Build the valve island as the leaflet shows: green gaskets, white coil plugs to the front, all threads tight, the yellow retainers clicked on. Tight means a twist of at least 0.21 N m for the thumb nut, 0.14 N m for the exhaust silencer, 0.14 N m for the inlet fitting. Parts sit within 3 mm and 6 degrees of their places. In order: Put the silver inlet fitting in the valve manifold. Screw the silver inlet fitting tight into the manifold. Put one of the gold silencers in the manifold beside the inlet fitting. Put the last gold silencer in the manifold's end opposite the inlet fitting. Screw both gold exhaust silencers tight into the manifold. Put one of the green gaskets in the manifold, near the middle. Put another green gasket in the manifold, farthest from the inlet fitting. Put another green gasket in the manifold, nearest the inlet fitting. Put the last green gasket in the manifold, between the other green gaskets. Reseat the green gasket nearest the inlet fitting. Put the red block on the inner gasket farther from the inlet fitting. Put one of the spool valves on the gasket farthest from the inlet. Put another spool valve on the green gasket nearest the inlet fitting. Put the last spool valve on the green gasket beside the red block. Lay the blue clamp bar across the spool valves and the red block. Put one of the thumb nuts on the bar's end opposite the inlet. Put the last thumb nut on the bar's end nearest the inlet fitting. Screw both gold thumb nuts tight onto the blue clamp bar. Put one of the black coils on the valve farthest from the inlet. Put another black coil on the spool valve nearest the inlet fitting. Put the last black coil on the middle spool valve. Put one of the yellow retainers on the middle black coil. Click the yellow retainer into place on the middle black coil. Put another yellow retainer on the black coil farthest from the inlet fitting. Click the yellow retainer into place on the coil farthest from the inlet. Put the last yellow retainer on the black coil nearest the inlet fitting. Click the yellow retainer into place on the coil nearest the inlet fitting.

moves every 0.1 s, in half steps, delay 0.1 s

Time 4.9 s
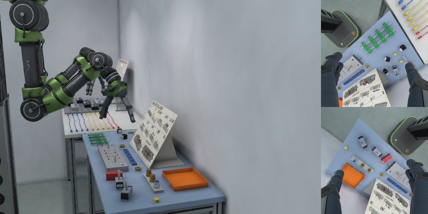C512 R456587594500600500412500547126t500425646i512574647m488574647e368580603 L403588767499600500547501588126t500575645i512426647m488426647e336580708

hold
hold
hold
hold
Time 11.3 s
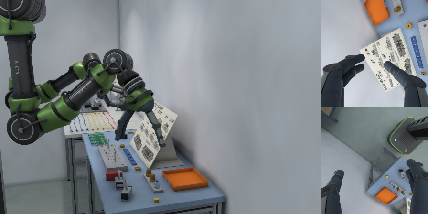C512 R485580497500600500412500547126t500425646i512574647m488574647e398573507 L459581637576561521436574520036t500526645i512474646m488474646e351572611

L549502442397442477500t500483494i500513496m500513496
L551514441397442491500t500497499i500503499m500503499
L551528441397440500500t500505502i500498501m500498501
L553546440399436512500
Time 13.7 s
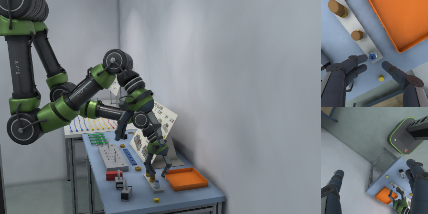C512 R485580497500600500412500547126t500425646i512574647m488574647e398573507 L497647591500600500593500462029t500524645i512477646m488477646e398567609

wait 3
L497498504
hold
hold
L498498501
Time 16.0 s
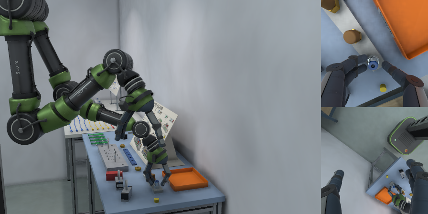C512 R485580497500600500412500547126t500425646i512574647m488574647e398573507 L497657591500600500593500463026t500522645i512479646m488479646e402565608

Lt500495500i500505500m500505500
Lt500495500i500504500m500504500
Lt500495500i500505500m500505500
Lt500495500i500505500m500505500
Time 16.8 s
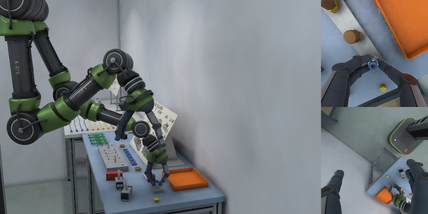C512 R485580497500600500412500547126t500425646i512574647m488574647e398573507 L497657591500600500593500463013t500515646i512485647m488485647e402565608

hold
L498494501i500511496m500510497
L498484501m500510496
L496466502
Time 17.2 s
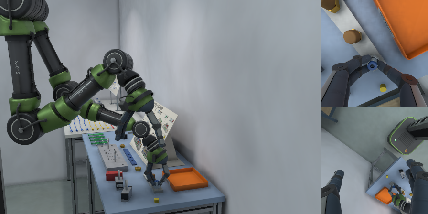C512 R485580497500600500412500547126t500425646i512574647m488574647e398573507 L497657591500600500593500463010t500513644i512485647m488486646e402566608

L496444504
L487422515500504500500
L477402534500506500500
L458394559500510500500
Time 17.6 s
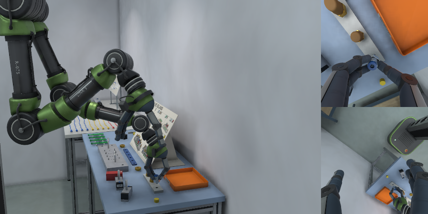C512 R485580497500600500412500547126t500425646i512574647m488574647e398573507 L496647592500600500593500462010t500513644i512485647m488486646e395568610

L441392588500514500500
L425404609501520502500
L417420624501522502500
L411442631501524502500
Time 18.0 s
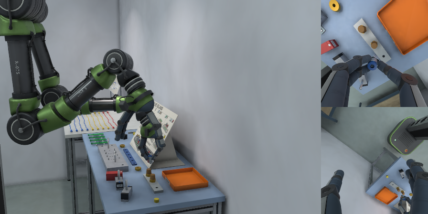C512 R485580497500600500412500547126t500425646i512574647m488574647e398573507 L486629608501600500589500454010t500513644i512485647m488486646e382571614

L409464635500524500500
L408482638502524499500
L408494638502524499500
L408500638502524499500
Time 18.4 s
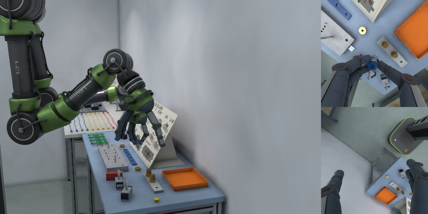C512 R485580497500600500412500547126t500425646i512574647m488574647e398573507 L471623631501600500582499442010t500513644i512485647m488486646e373573615

L407500636504524498500
L407500636505524497500
L407500636506524495500
L408500638509526496500
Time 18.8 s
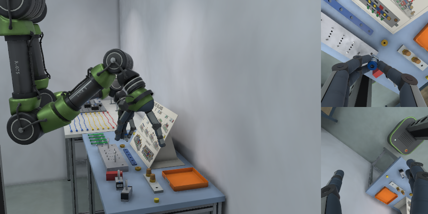C512 R485580497500600500412500547126t500425646i512574647m488574647e398573507 L456623655504600502572499431010t500513644i512485647m488486646e371573617

L407500636511524495500
L407502636513524496500
L407502636513524498500t500490496i500511495m500510496
L408510638512524501500
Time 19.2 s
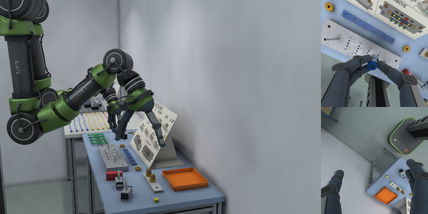C512 R485580497500600500412500547126t500425646i512574647m488574647e398573507 L440623679508599507561500421010t500513644i512485647m488486646e373572622

L408520638509524504500
L411538631508522507500
L419556621504520509500
L434572600500518509500
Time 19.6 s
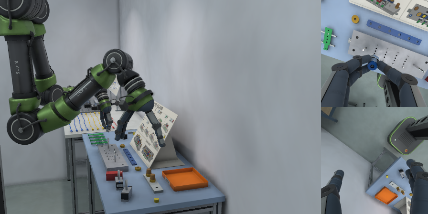C512 R485580497500600500412500547126t500425646i512574647m488574647e398573507 L425627703508599510550505413010t500513644i512485646m488486646e376569636

L448582575494514510500
L466580548489508510500
L481572525487504509500
L494554510488502508500
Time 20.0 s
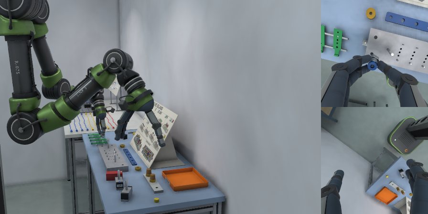C512 R485580497500600500412500547126t500425646i512574647m488574647e398573507 L417641716503600505543503410010t500513644i512485646m488486646e380564651

L498536501491500504500
L499518498
hold
Lt500491497
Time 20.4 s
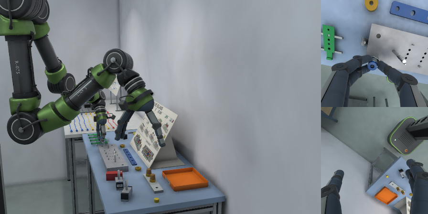C512 R485580497500600500412500547126t500425646i512574647m488574647e398573507 L417648716501600500542500409010t500513644i512485646m488486646e382561656

hold
hold
hold
hold
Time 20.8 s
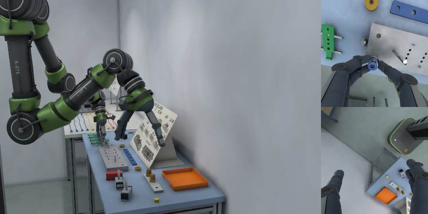C512 R485580497500600500412500547126t500425646i512574647m488574647e398573507 L417648716501600500542500409010t500513645i512485646m488486646e382561656

L498498496
hold
hold
L498498496
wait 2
L501500497506500504500
L501500497515502508500
L502502495519502511500
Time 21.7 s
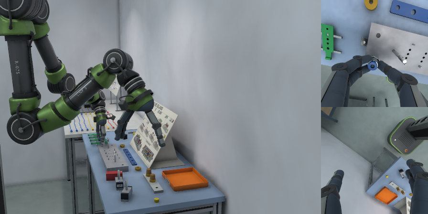C512 R485580497500600500412500547126t500425646i512574647m488574647e398573507 L417649716499600502542502409010t500513645i512485646m488486646e381562654

L501502497
L498506496
L499506498
L499508498
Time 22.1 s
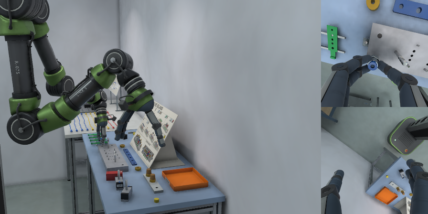C512 R485580497500600500412500547126t500425646i512574647m488574647e398573507 L417649716496599509541510410010t500513645i512485646m488486646e381563651

L500506500
L499506498
L499506498
L499506498
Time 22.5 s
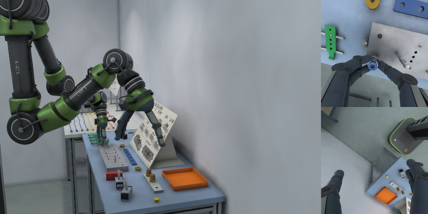C512 R485580497500600500412500547126t500425646i512574647m488574647e398573507 L417651716496599509542510410010t500513645i512485646m488486646e382563652

L499506498
L499504498
L499502498
hold
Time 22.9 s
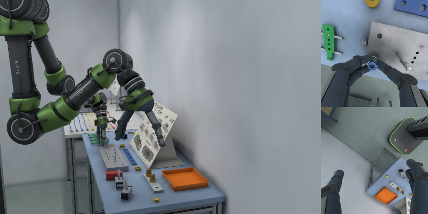C512 R485580497500600500412500547126t500425646i512574647m488574647e398573507 L417652716496599509542510410010t500513645i512486646m488486646e382563652

hold
L497502499500548500500
L495502498500596500500
L495502498500634500500
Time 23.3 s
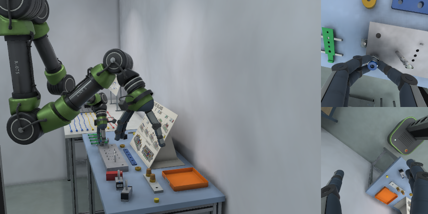C512 R485580497500600500412500547126t500425646i512574647m488574647e398573507 L417652716498599510520510403010t500513645i512486646m488486646e383561654

L496502500500644500500
L496502500500646500500
L496502502501646502500
L498502501501646502500
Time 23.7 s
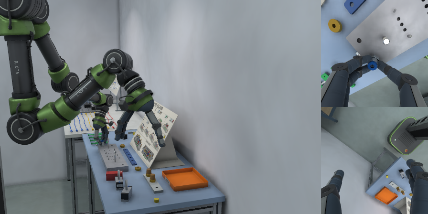C512 R485580497500600500412500547126t500425646i512574647m488574647e398573507 L416652716507599508439511421010t500513645i512486646m488486646e387560655

L499502503501646502500
L499502503501646502500
L501502502501638502500
L500502500501598502500
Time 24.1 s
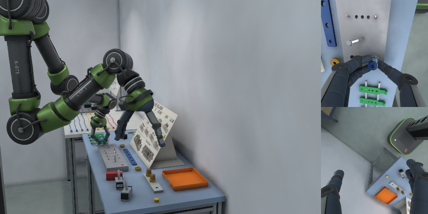C512 R485580497500600500412500547126t500425646i512574647m488574647e398573507 L416652717510599502402510485010t500513645i512486646m488487646e387562650

L501502497501552502500
hold
hold
hold
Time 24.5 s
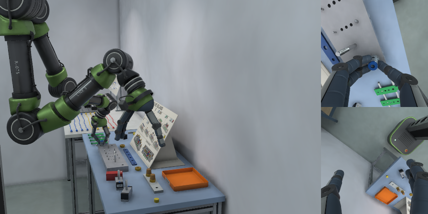C512 R485580497500600500412500547126t500425646i512574647m488574647e398573507 L416652717509600499402509517010t500514645i512486646m488487646e386565646

L501498497500500509500t500493498i500508497m500507497
L504496498503498519500t500498499i500503499m500503499
L504496498503498519500t500501500i500499500m500499500
L502498499501490511500t500502500i500498500m500498500
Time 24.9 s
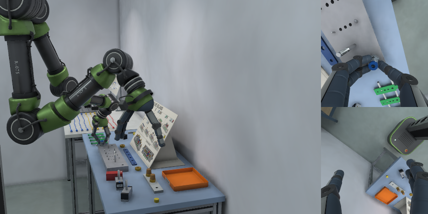C512 R485580497500600500412500547126t500425646i512574647m488574647e398573507 L416652717501600500401501517012t500516645i512486646m488487646e389563647

L499498498501450502500t500502499i500496500m500496500
L498498496500404500500t500503499i500495500m500495500
L498498496500372500500t500505499m500495500
L500498496500360500500t500504501
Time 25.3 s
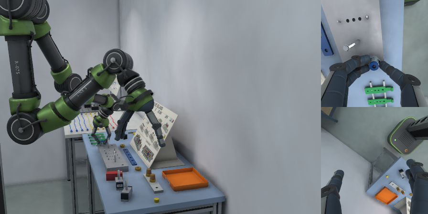C512 R485580497500600500412500547126t500425646i512574647m488574647e398573507 L417652717500600501404500472020t500519645i512481646m488482646e392558655

L500498496500356500500
L500496496499356498500i500499501m500498501
L500496496499356498500
L498496496499356498500
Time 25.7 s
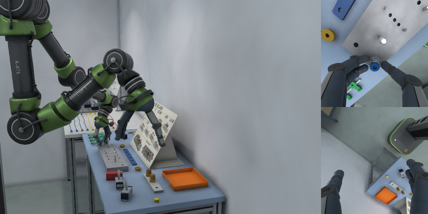C512 R485580497500600500412500547126t500425646i512574647m488574647e398573507 L417652717499600501459501409025t500522646i512480647m488479647e391553664

L501496497499356498500
L501496497499364498500
L500498496498404496500
L500498496498450496500
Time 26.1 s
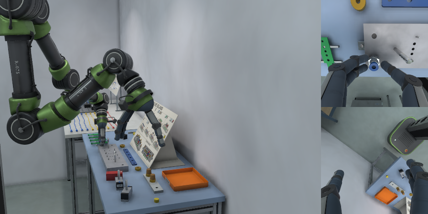C512 R485580497500600500412500547126t500425646i512574647m488574647e398573507 L417652716498600500536501407025t500522646i512480647m488479647e384558660

L499498498
hold
hold
Lt500495500i500505500m500505500
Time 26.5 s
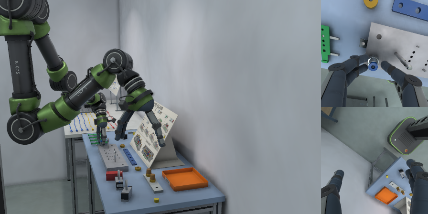C512 R485580497500600500412500547126t500425646i512574647m488574647e398573507 L417652716500600500542500409025t500522646i512480647m488479647e383559660

L496498497502502499500t500494500i500506500m500506500
Li500506500
Lt500495500i500505500m500506500
L499498498500502500500t500493497i500506498m500506498
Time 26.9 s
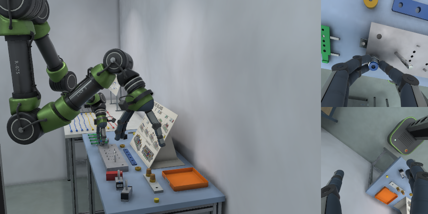C512 R485580497500600500412500547126t500425646i512574647m488574647e398573507 L417652716500600500541500409015t500516646i512485647m488484647e383559659

L499500498500510500500t500486493i500511495m500511495
L497500499500540500500t500483492i500513494m500513494
L496498497500576500500t500486493i500510495m500511495
L496496497500604500500t500483493i500513495m500513495
